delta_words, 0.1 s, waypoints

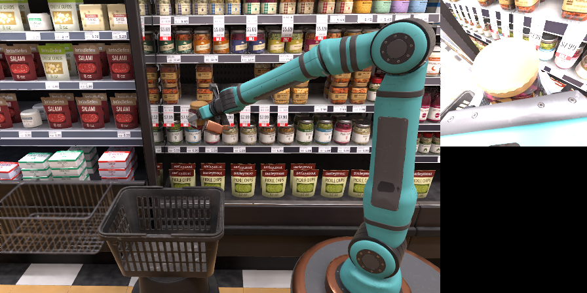R -96 433 1207, -61 50 61, 70 -1 71, 72. Camera 1328, 0 43 90, 100 1 0

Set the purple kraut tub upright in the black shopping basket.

R left 66 down 48 near 80 tipnear 1 ccw 20 close 8
